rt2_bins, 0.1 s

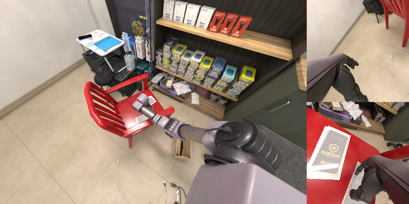R 496 -351 344, 21 40 -89, -60 -66 -44, 25, tips 15 19 124, 23 74 125, 5 44 74, -11 40 66, -27 38 60. L 319 330 527, -12 19 -97, -99 4 13, 96, tips 15 12 123, 26 -105 124, 5 -106 125, -16 -106 122, -40 -102 103. Base. Head -54 59. Camera 200 -56 1207, 30 -42 -85, -81 -58 0

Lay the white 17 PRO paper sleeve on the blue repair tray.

0 128 128 127 128 128 128 188 128 128 128 128 128 128 128 128 128 128 128 128 128 128 128 128 128 128 128 128 128 0 128 128 128 128 128 128 128 128 128 128 128 128 128 128 128 128 128 128 128 128
